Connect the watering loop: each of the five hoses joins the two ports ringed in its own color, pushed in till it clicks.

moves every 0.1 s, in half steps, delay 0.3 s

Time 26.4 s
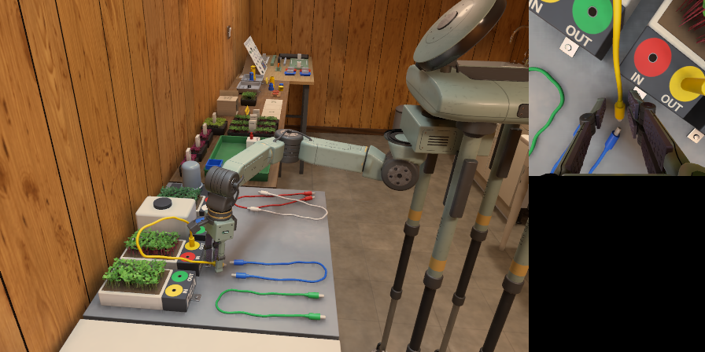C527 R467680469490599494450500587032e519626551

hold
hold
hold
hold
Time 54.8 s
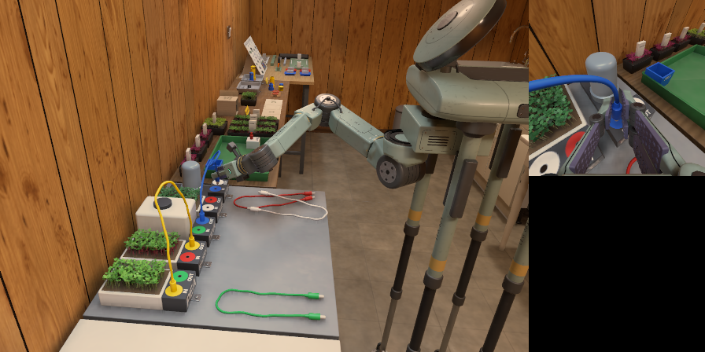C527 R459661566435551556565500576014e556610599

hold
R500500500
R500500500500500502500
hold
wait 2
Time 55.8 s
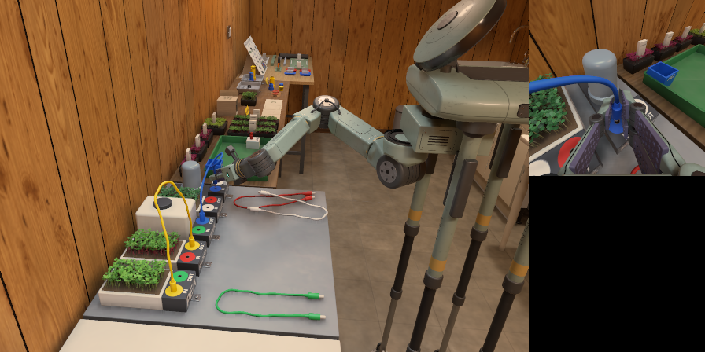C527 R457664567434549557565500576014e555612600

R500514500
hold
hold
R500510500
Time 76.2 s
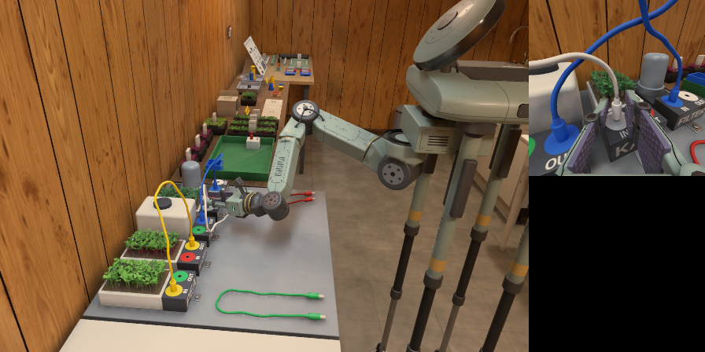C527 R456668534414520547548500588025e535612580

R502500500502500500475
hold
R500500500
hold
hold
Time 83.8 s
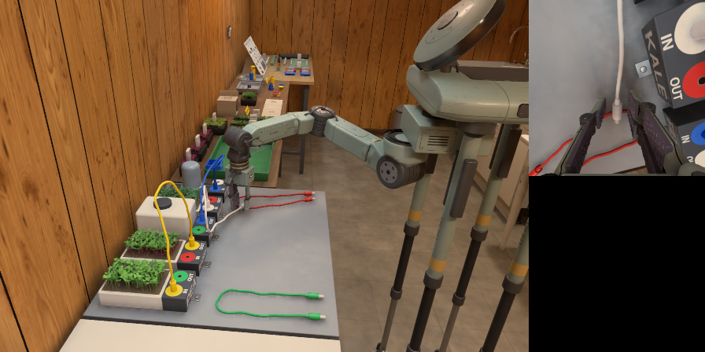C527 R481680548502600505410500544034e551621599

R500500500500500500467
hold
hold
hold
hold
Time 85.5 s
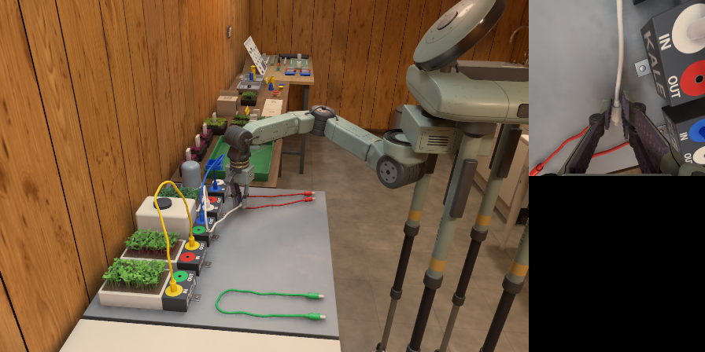C527 R481677548502600505411499545014e552620599

R508478525505560536500
R508482525501564540500
R510484525499564540500e550486524
R508486525497562540500e546494522
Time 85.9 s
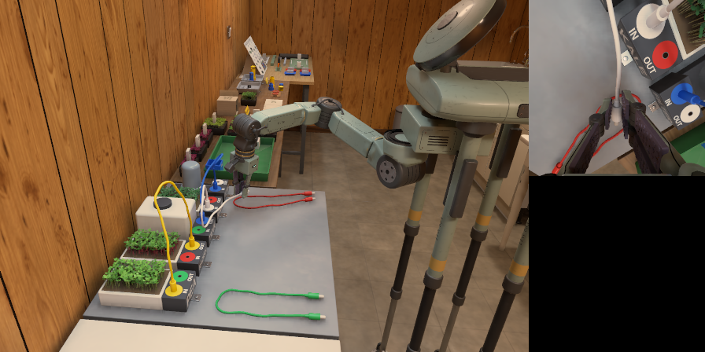C527 R482668551490599510426486566014e558613602

R504484526493560543500e542498519
R496482528494558547500e535498515
R484482529500554550500e519496509
R473482532505550556500
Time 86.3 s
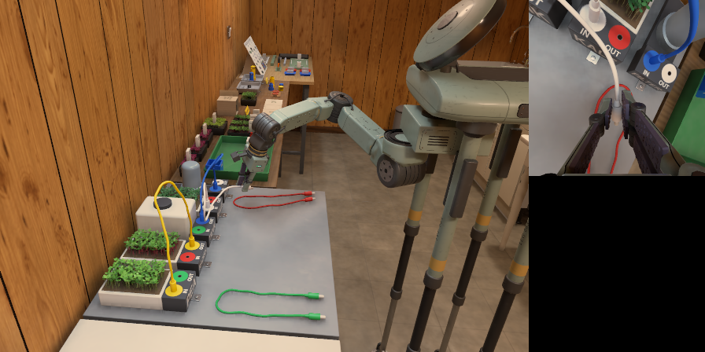C527 R483665556469593519468470590014e568610607

R461482533507546558500
R455480536507544562500
R453480536505540566500
R455482536506534568500
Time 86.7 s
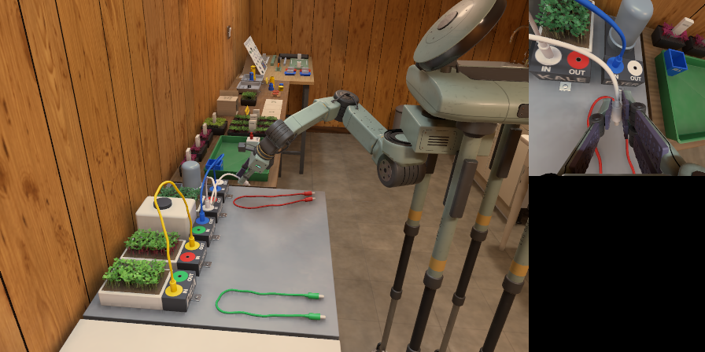C527 R481661562448578535516469594014e573609608

R457484536503528566500
R459492533503522558500e471514490
R462506531502514544500e470492480
R466518527504506530500e474482480
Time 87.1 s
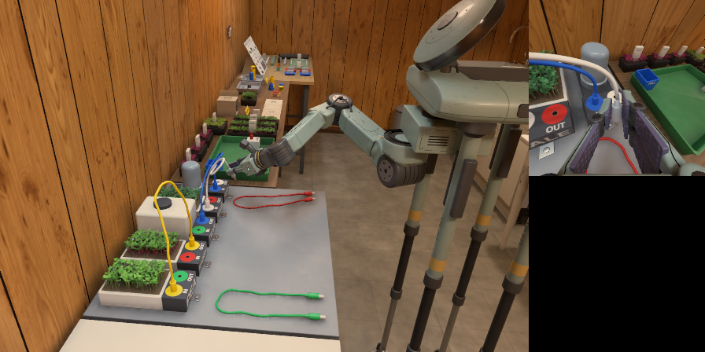C527 R471657570432548555553481583014e567613607

R472530522503502514500e479488484
R478530520502500506500e483488485
R485524513502500502500e487488489
R493514509502500502500e491488491
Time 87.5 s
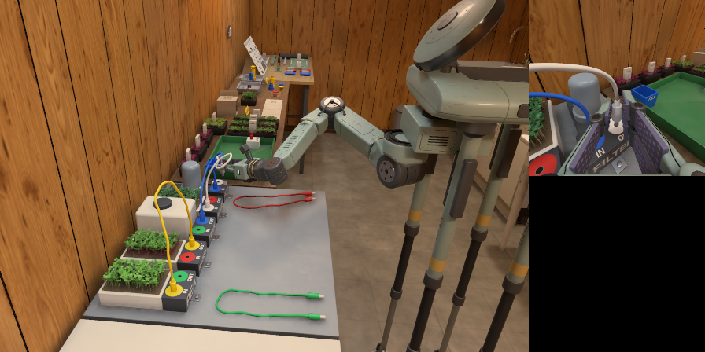C527 R463658576426523564565500576014e561614604

hold
hold
hold
R498508502500500498500
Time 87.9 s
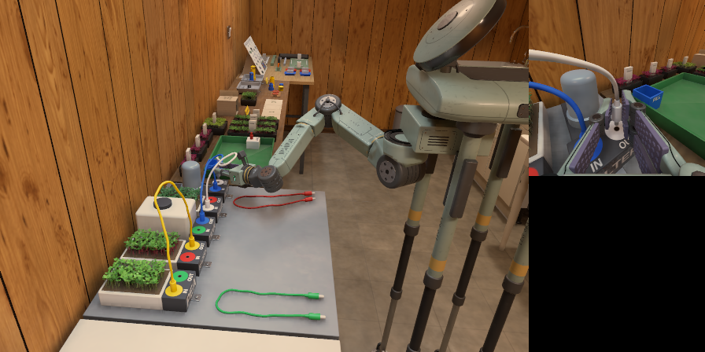C527 R460663579426519564565500576014e558612602

R498516502
R498522500500500498500e489498493
R500522500e489490491
R500514500e491490491
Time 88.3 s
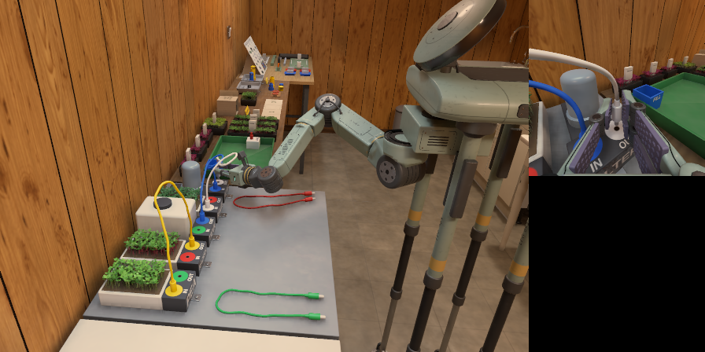C527 R460663579426519564565500576014e558612601

hold
hold
hold
R500512500498500496500
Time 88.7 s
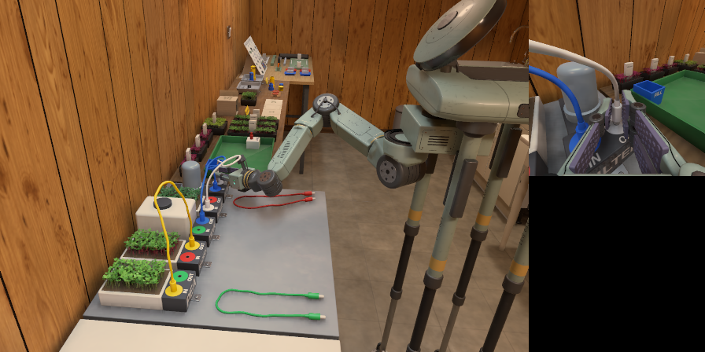C527 R459667579426519564565499576014e556611600

R498522500496500494500
R498530500495500492500
R498532500493500493500
R498536502
R498538502
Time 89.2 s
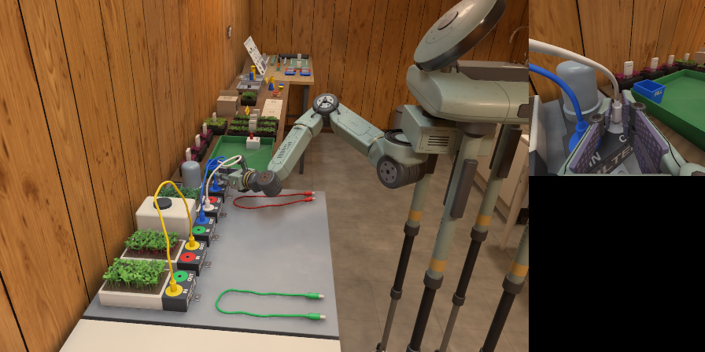C527 R459668580426520564565499576014e556611600

R498542502
R498542500
R496544500
R496548502e496510500
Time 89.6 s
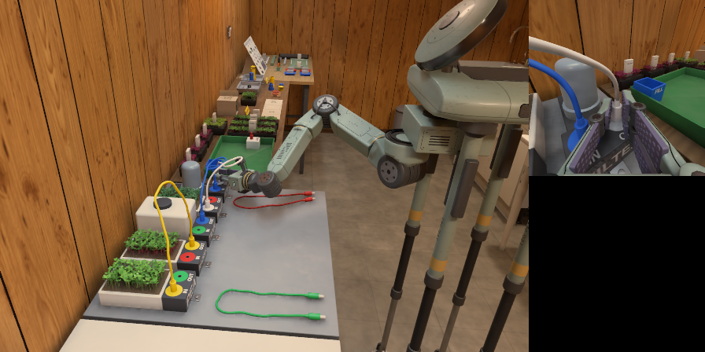C527 R459669580426520564566499575014e555613600

R496550502e496506498
Re500510504
hold
hold
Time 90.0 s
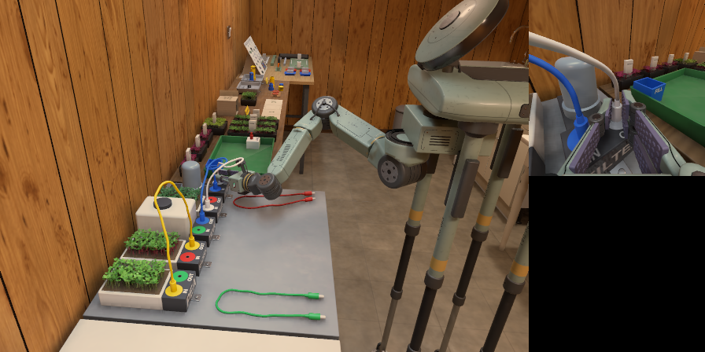C527 R459670579426518565566499575014e555613600

R498524500496500494500e500492498
R500502500498500498500e499474490
R500494500
R500492500
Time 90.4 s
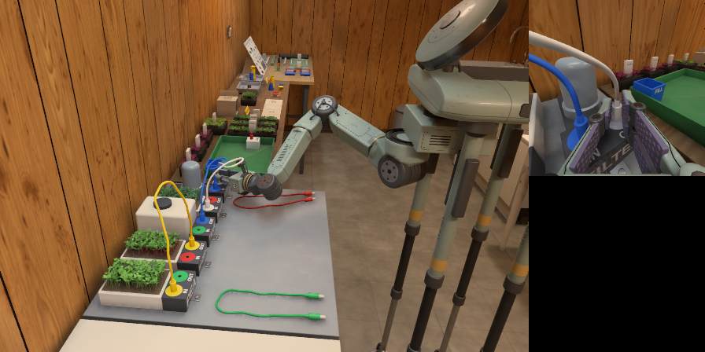C527 R459670579426518565566499575014e554613599

hold
R500492500500500502500
hold
hold
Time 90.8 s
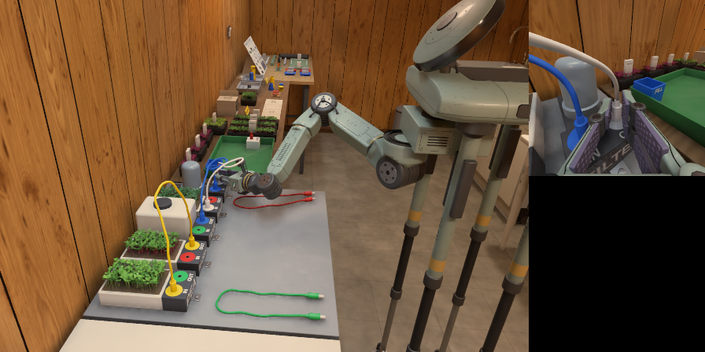C527 R459670580426519565566499575014e554609598

R500492500500500502520
hold
hold
hold
hold
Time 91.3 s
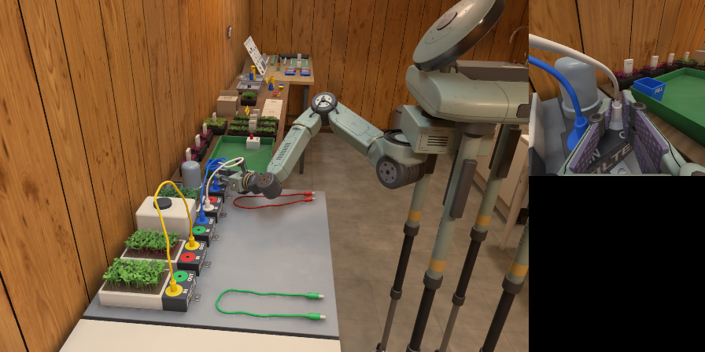C527 R459669580426519565566500575017e555609598

hold
R502502498
R505500494
R513496489
R524486480498500498500
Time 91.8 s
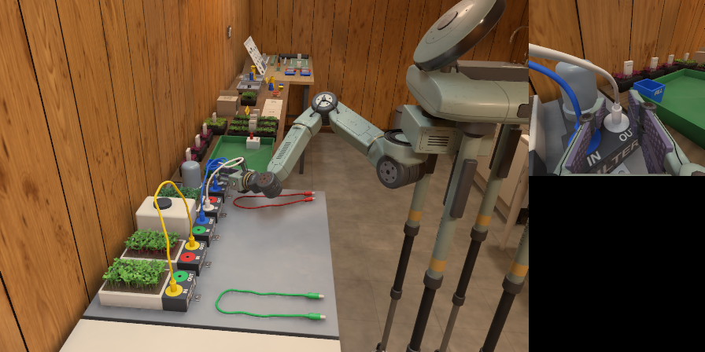C527 R459668580426519565566500575035e555609598

R536476471495500492500
R545458462487500483500
R553448460480500472500e547458514
R563448465476496458500e565488535
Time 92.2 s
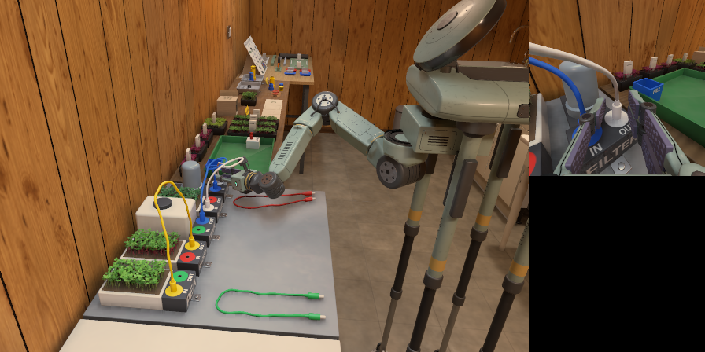C527 R462667577426520564566500575035e555608598

R576456474475490444500e578510546
R591470487479478434500e591530553
R604484494480468427500e596520546
R608494499480460427500e595512536
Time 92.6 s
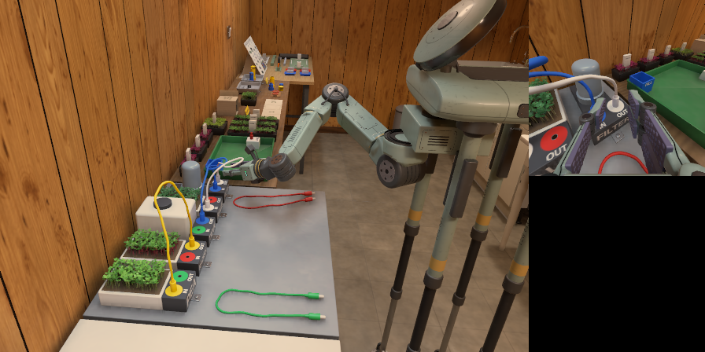C527 R473658569431541560565497576035e564602602

R608496499478454432500e586514527
R608504499479450438500
R610512501481448441500e572516516
R608524501488448449500e563512511
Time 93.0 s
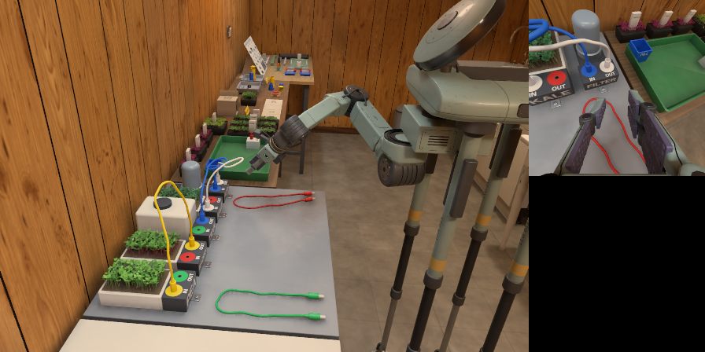C527 R494653567451578539542482589035e584605611

R608532501494450454500e555520512
R604536501495452460500
R595536502493454464500
R570528502494464472500e538504501
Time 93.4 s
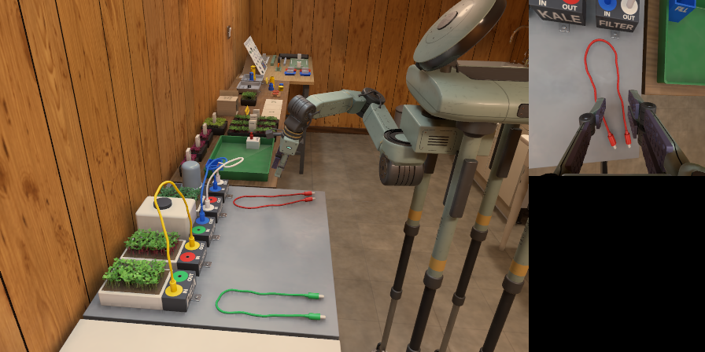C527 R516655567477596516500484599035e599609615

R546518502497478482500e532478493
R524508500497490490500e520478494
hold
hold
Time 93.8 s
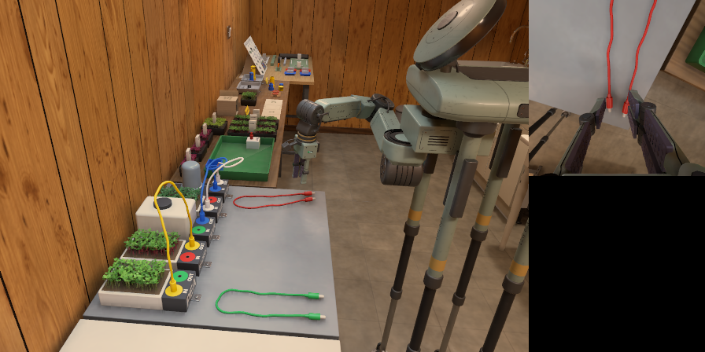C527 R535662567496600508466491594035e609614616

hold
R500516500500502494500
R502534498499506488500
R502554496501510482500
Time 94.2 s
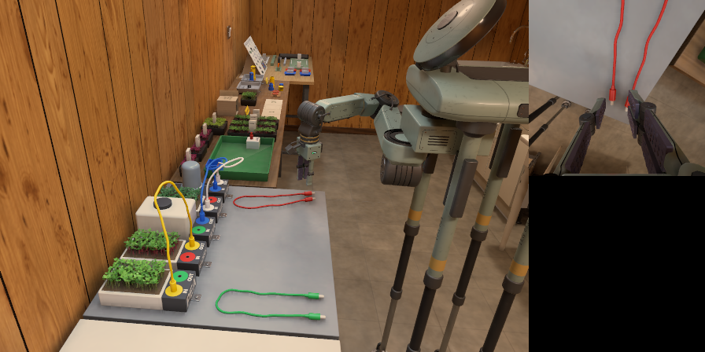C527 R538663567500600507462494592035e611611615

R504566496500512480500
R504564496499508484500
R502554498499504492500
R500536500500502498500
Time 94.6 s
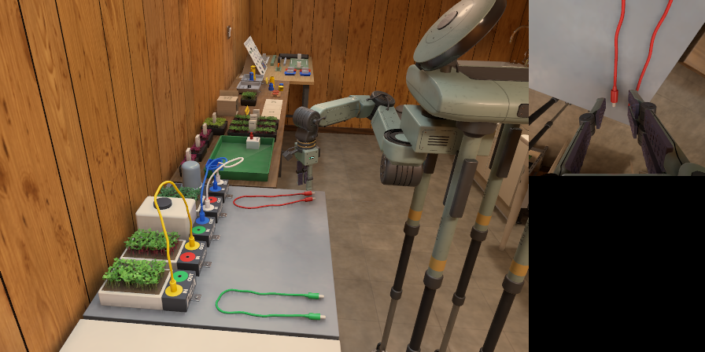C527 R538670567508599506465497594035e607611616

R500522500
R500512500500500500500
hold
hold
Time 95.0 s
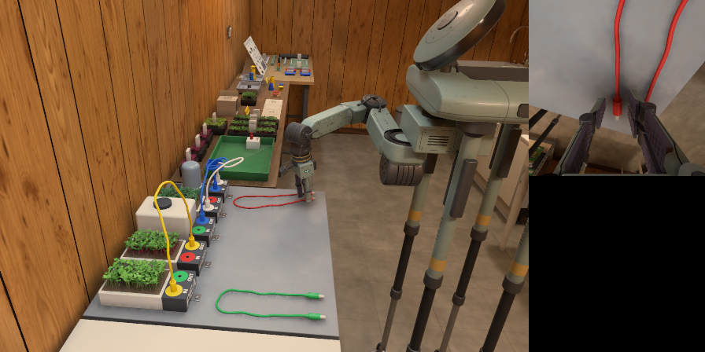C527 R539681566516599505469500595035e602615616

hold
R500500500500500500466
hold
hold
hold
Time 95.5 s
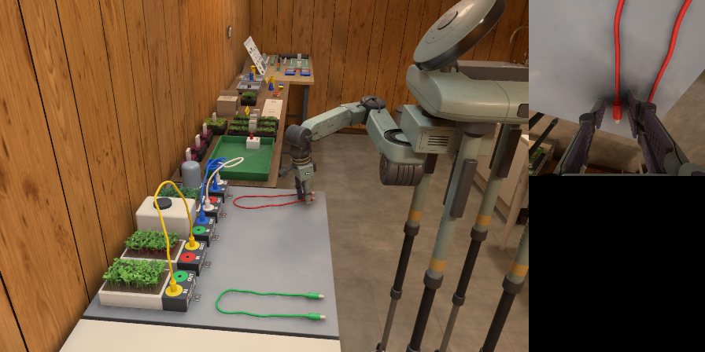C527 R538682566516599505469500595035e601616616

hold
hold
hold
hold
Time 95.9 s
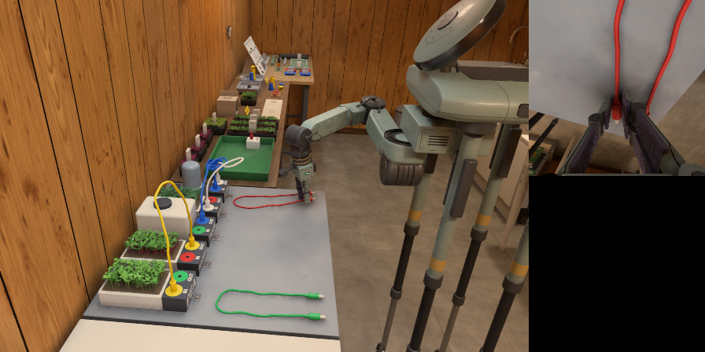C527 R539682566516599505469500595016e601616616

hold
hold
R500492500
R500480500
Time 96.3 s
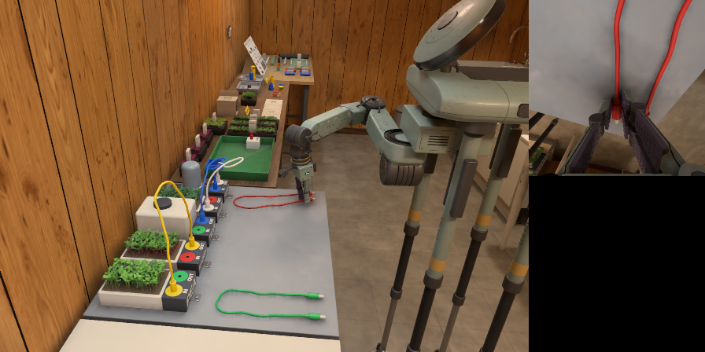C527 R539682566516599505469500595015e601616616

R496464494500500502500
R489446487501502508500
R473444468499504518500
R455452445498506530500
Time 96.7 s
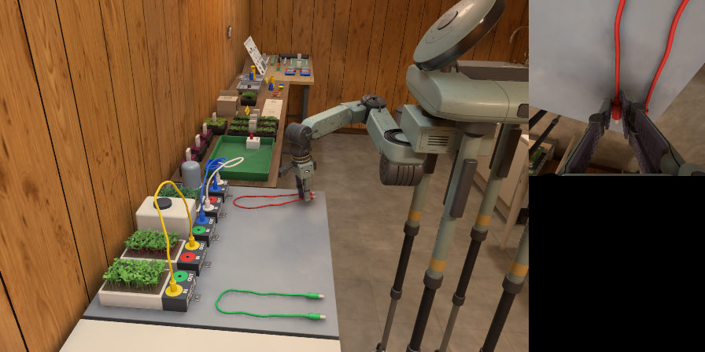C527 R538680566516599505469500595015e602615616

R440466425499508540500
R431474415498508544500
R424478410496510548500
R424478410494510551500e441490485
